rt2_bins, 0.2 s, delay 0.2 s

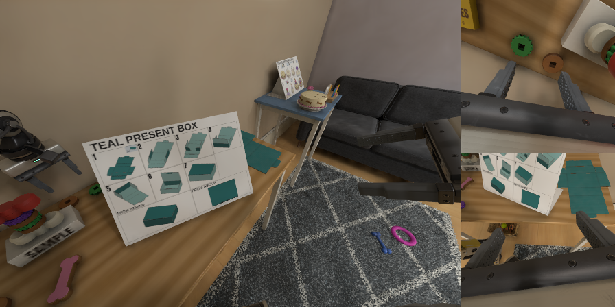R 267 -290 301, 59 58 -56, 75 -64 13, 110. L 541 430 113, 11 2 -99, -76 65 -7, 66. Base. Camera 123 -17 483, 75 -16 -64, -20 -98 0

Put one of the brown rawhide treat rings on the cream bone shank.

0 128 128 128 128 128 128 0 128 129 127 129 128 127 102 128 128 128
